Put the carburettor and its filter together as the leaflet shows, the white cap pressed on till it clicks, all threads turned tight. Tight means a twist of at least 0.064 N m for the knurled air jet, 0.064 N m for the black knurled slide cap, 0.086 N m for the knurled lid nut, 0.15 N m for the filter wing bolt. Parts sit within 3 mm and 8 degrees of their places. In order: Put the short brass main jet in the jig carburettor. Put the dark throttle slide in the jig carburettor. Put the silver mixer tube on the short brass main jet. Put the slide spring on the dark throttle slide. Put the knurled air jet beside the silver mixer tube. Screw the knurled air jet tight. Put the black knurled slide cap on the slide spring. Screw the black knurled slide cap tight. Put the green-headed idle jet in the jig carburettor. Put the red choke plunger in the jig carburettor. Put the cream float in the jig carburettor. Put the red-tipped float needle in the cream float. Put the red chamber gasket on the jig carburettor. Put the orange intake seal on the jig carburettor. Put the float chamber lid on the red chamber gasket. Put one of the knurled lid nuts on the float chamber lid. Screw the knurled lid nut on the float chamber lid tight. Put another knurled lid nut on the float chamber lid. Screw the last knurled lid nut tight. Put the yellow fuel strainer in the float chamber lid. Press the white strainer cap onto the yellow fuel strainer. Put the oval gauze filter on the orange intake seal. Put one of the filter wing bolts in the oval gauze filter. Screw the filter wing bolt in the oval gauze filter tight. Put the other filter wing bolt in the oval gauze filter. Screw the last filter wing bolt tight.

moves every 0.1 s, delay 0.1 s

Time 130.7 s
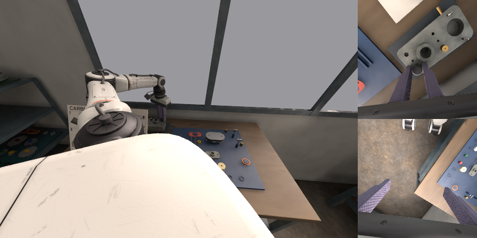C538 R587544260500600500466500594128e571490188 L474628411500600500414500551026e435542349 E570538

L500500500500490500500
hold
L500500500500500500474
hold
hold
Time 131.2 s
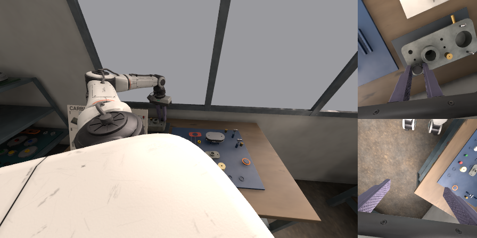C538 R587544260500600500466500594128e571490188 L474628411500600500406500534026e435542349 E570538

hold
hold
hold
L500500500500504500500e500504499
L500500500500523500500e498504498
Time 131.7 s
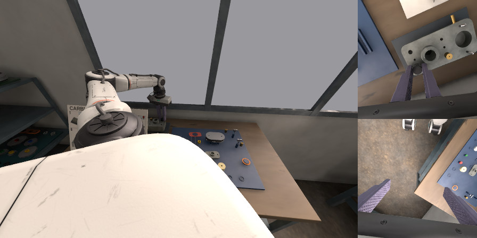C538 R587544260500600500466500594128e571490188 L474628411500600500406500535022e435542349 E570538

L500500500500543500500
L500500500500551500500
L500500500500553500500
L500500500500553500500
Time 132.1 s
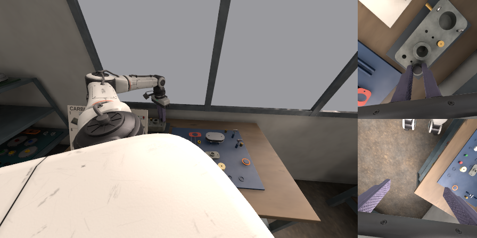C538 R587545260500600500466500594128e572490188 L474629411500600500438500578022e434543349 E570538

L500500500500553500500e501503501
L500500500500553500500
L500500500500550500510
L500500500500531500504
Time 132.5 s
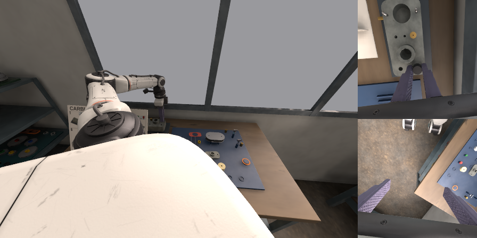C538 R587545260500600500466500594128e572490188 L474629411500600500515500599022e434543349 E570538

L500500500500507500500
L500500500500479500500
L500500500500456500500
L500500500500448500500e501502501
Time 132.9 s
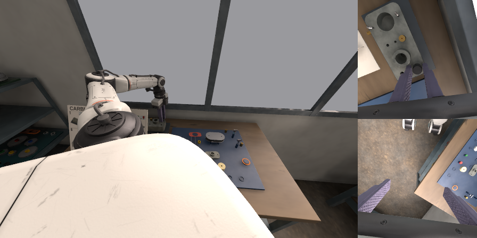C538 R587545260500600500466500594128e571490188 L474629411500600500528500596026e435543349 E570538

L500500500500447500500
L500500500500446500500
L500500500500447500500
L500500500500447500500e500502499
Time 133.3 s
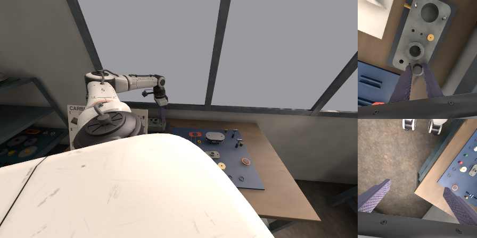C538 R587544260500600500466500594128e571490188 L474629411500600500449500586026e434543349 E570538

L500500500500450500500
L500500500500469500500
hold
hold
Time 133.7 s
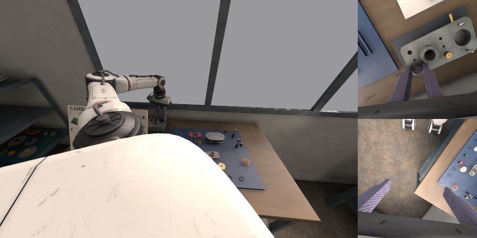C538 R587545260500600500466500594128e572490188 L474629411500600500407500535026e435543349 E570538

L500500500500500500474
hold
hold
hold
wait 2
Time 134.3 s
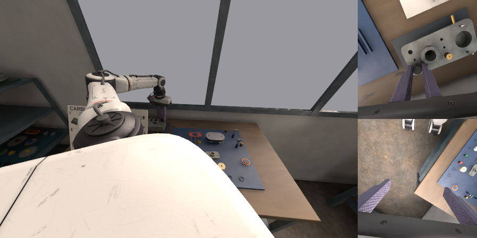C538 R587545260500600500466500594128e572490188 L474629411500600500406500534022e435543349 E570538

L500500500500504500500
L500500500500523500500
L500500500500543500500
L500500500500551500500
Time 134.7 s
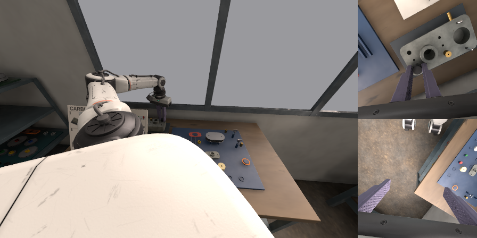C538 R587545260500600500466500594128e572490188 L474629411500600500413500549022e435543349 E570538

L500500500500553500500e500502500
L500500500500553500500
L500500500500553500500
L500500500500554500500
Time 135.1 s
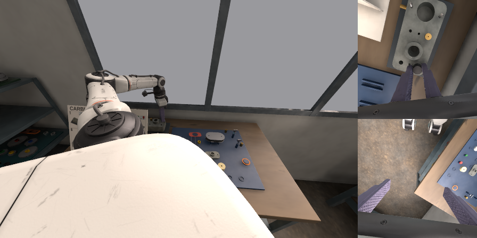C538 R587545260500600500466500594128e572490188 L474629411500600500474500597022e434543349 E570538

L500500500500550500510e501501501
L500500500500530501504
L500500500500506501500
L500500500500479500500
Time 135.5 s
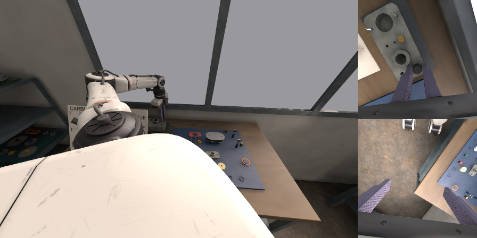C538 R587545260500600500466500594128e572490188 L474629411500600500540500592022e434543349 E570538

L500500500500457500500
L500500500500448500500e500503499
L500500500500447500500
L500500500500447500500
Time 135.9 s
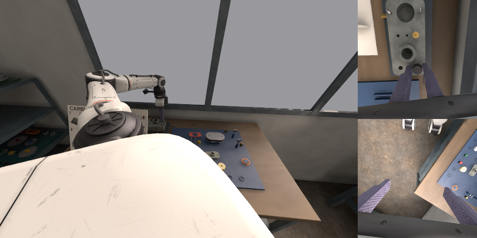C538 R587545260500600500466500594128e571490188 L474629411500600500488500599026e435543349 E570538

L500500500500447500500
L500500500500447499500
L500500500500450499500
L500500500500469500500
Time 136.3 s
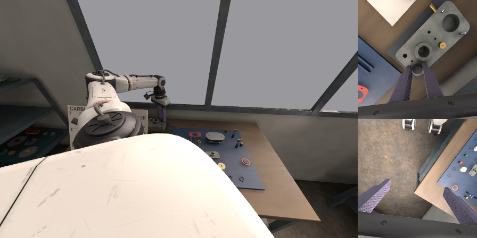C538 R587545260500600500466500594128e572490188 L474629411500600500419500559026e435543349 E570538

L500500500
L500500500500499500500
L500500500500500500474
hold
hold
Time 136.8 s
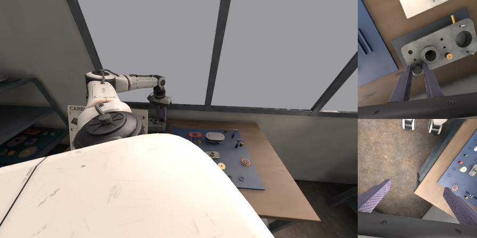C538 R587545260500600500466500594128e572490188 L474629411500600500406500535026e435542349 E570538

hold
hold
L500500500
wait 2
L500500500500523500500e500504500
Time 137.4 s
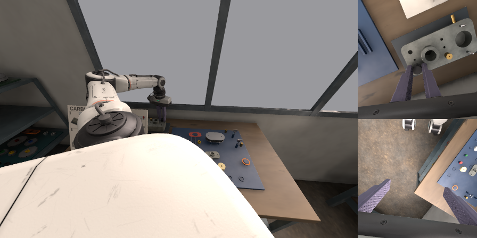C538 R587545260500600500466500594128e572490188 L474629411500600500406500535022e435542349 E570538

L500500500500545500500
L500500500500552500500
L500500500500553500500
L500500500500553500500
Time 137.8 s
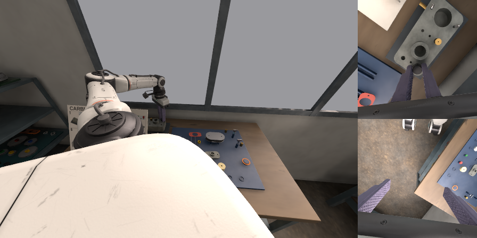C538 R587545260500600500466500594128e571490188 L474629411500600500446500584022e434543349 E570538

L500500500500553501500e501503500
L500500500500554501500
L500500500500550500510
L500500500500530500504
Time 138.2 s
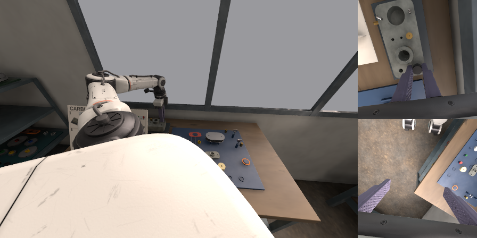C538 R587545260500600500466500594128e572490188 L474629411500600500524500597022e435544349 E570538

L500500500500506500500
L500500500500479500500
L500500500500457500500
L500500500500448500500e501502501
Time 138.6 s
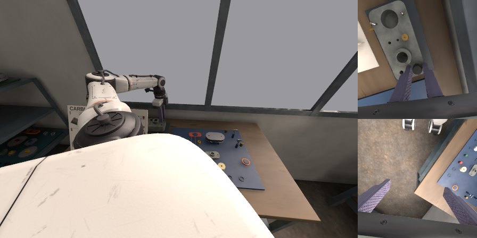C538 R587545260500600500466500594128e572490188 L474629411500600500518500598026e435543349 E570538

L500500500500447500500
L500500500500447500500
L500500500500447500500
L500500500500447500500
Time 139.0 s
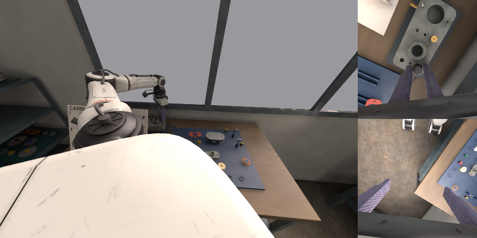C538 R587544260500600500466500594128e571490188 L474629411500600500441500581026e435543349 E570538

L500500500500450500500e500502499
L500500500500469500500
hold
hold
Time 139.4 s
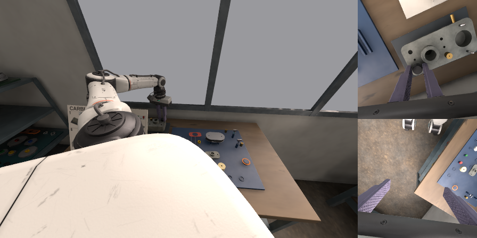C538 R587544260500600500466500594128e571490188 L474629411500600500406500535026e435543349 E570538

L500500500500500500474
hold
hold
hold
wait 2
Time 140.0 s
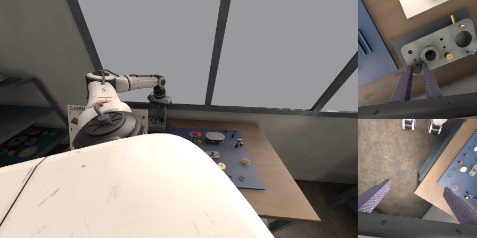C538 R587545260500600500466500594128e571490188 L474629411500600500406500535022e435543349 E570538

L500500500500504500500
L500500500500523500500
L500500500500543500500
L500500500500551500500
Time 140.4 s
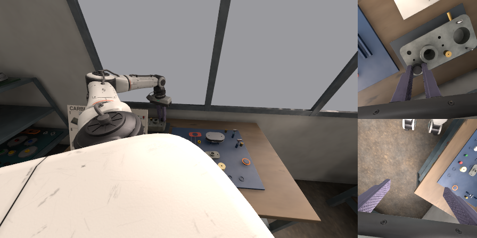C538 R587544260500600500466500594128e571490188 L474629411500600500413500549022e435543349 E570538

L500500500500553500500
L500500500500553500500e499503498
L500500500500553500500
L500500500500553500500
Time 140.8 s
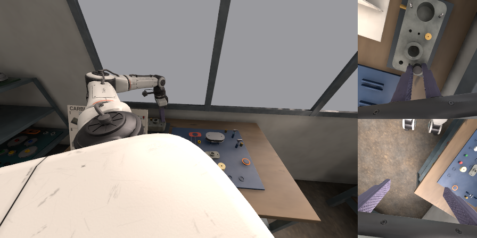C538 R587545260500600500466500594128e571490188 L474629411500600500474500597022e434543349 E570538

L500500500500550500510
L500500500500531500504
L500500500500507500500
L500500500500479500500
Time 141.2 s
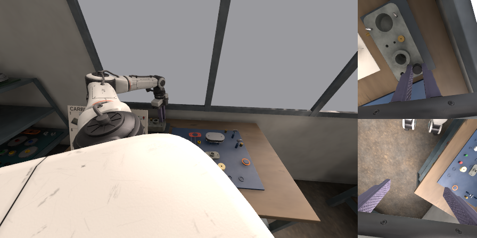C538 R587545260500600500466500594128e572490188 L474630411500600500540499592022e434543349 E570538

L500500500500457500500e500503500
L500500500499448500500
L499500500499446500500
L500500500500446500500
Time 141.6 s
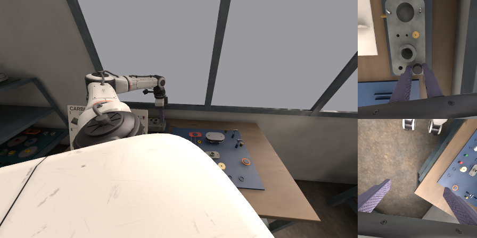C538 R587545260500600500466500594128e572490188 L473629411500600500488500599026e435544349 E570538

L500500500500447500500
L500500500500447500500e501502501
L500500500500451500500
L500500500500470500500
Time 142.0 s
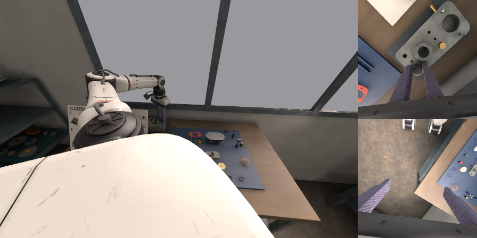C538 R587545260500600500466500594128e572490188 L474629411500600500419500559026e435543349 E570538

L500500500500489500500
hold
L500500500500500500474
hold
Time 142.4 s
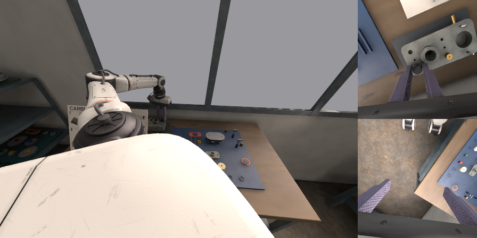C538 R587545260500600500466500594128e571490188 L474629411500600500406500534026e435543349 E570538

hold
hold
hold
hold
L500500500500504500500
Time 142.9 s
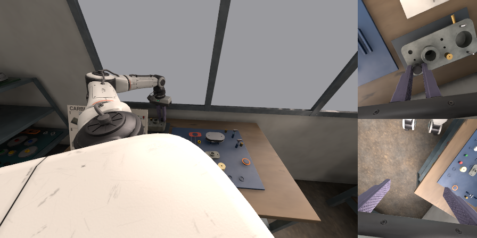C538 R587545260500600500466500594128e571490188 L474629411500600500406500534022e435543349 E570538

L500500500500523500500
L500500500500543500500
L500500500500552500500
L500500500500553500500e499503498
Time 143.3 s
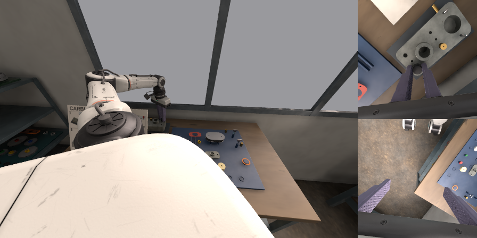C538 R587545260500600500466500594128e571490188 L474629411500600500430500572022e435543349 E570538

L500500500500553500500
L500500500500553500500
L500500500500553500500
L500500500500550500510
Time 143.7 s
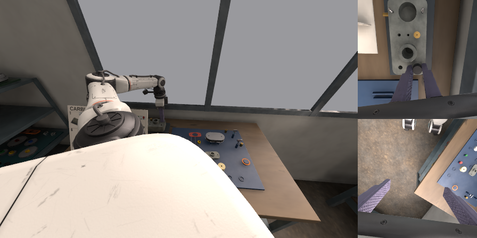C538 R587545260500600500466500594128e572490188 L474629411500600500505500600022e435543349 E570538

L500500500500531500504
L500500500500507500500
L500500500500479500500e500503500
L500500500500456500500
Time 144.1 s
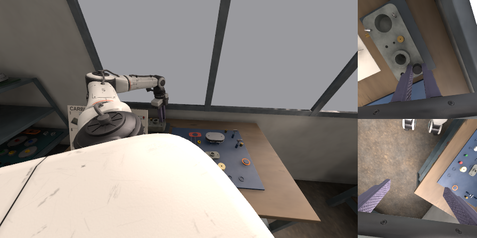C538 R587545260500600500466500594128e572490188 L474629411500600500535500594026e435543349 E570538

L500500500500448500500
L500500500500447500500
L500500500500447500500e501502501
L500500500500447500500
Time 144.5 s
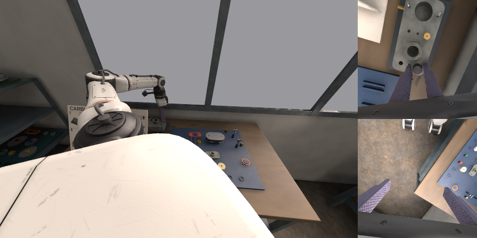C538 R587545260500600500466500594128e572490188 L474629411500600500458500591026e435543349 E570538

L500500500500446500500
L500500500500450500500
L500500500500470500500
L500500500500490500500
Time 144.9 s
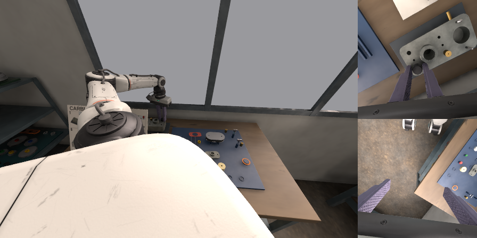C538 R587544260500600500466500594128e571490188 L474629411500600500408500538026e435542349 E570538

hold
L500500500500500500474
hold
hold
hold
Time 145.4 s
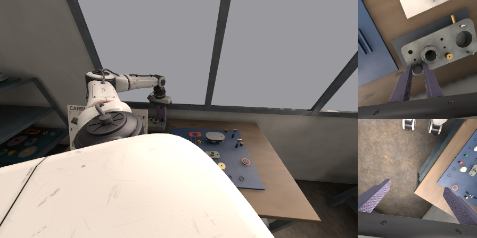C538 R587544260500600500466500594128e571490188 L474629411500600500406500534022e435542349 E570538

hold
hold
L500500500500523500500
L500500500500546500500e500504499
L500500500500552500500
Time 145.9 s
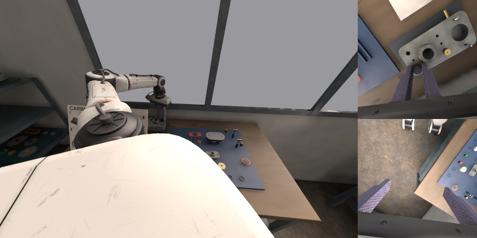C538 R587544260500600500466500594128e571490188 L474629411500600500417500556022e435542349 E570538

L500500500500553500500
L500500500500554500500
L500500500500553500500
L500500500500553500500
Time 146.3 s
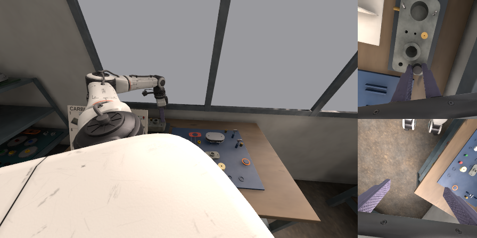C538 R587545260500600500466500594128e572490188 L474629411500600500485500599022e435543349 E570538

L500500500500549500510e501503501
L500500500500530500504
L500500500500507500500
L500500500500479500500
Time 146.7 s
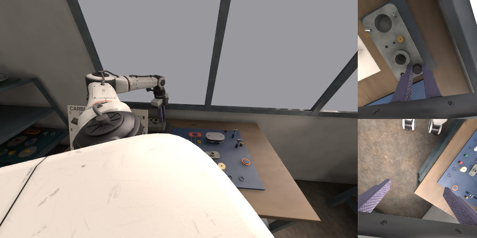C538 R587545260500600500466500594128e572490188 L474629411500600500540500592028e435544349 E570538

L500500500500457500500
L500500500500448500500
L500500500500447500500e501502501
L500500500500447500500
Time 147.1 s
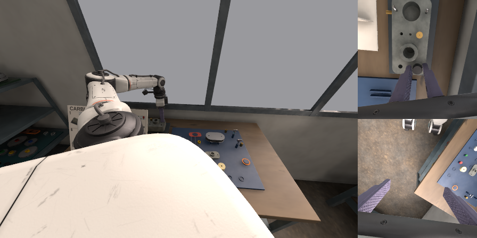C538 R587545260500600500466500594128e572490188 L474629411500600500478500597026e435543349 E570538

L500500500500446500500
L500500500500446500500
L500500500500451500500
L500500500500470500500
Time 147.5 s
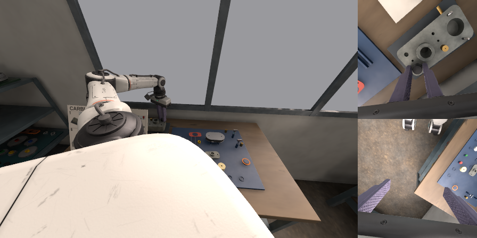C538 R587545260500600500466500594128e571490188 L474629411500600500414500551026e435543349 E570538

L500500500500490500500
hold
L500500500500500500474
hold
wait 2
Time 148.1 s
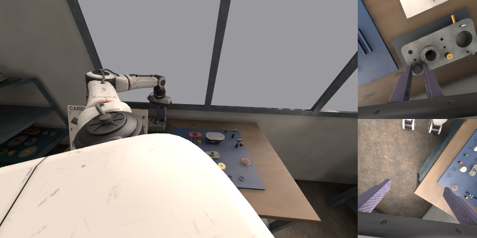C538 R587545260500600500466500594128e571490188 L474629411500600500406500534026e435542349 E570538

hold
hold
L500500500500504500500
L500500500500523500500e499504498
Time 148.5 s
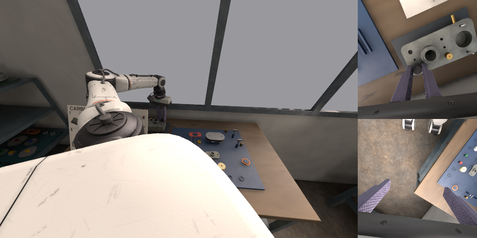C538 R587545260500600500466500594128e572490188 L474629411500600500406500535022e435542349 E570538

L500500500500543500500
L500500500500551500500
L500500500500553500500
L500500500500553500500
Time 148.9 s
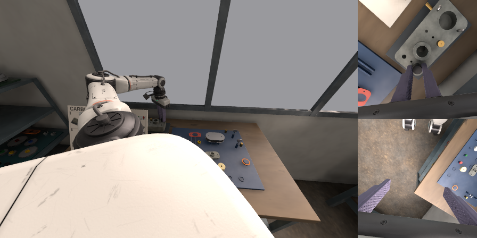C538 R587545260500600500466500594128e572490188 L474629411500600500438500578022e435543349 E570538

L500500500500553500500e500503500
L500500500500553501500
L499500500500550500510
L499500500500531500504
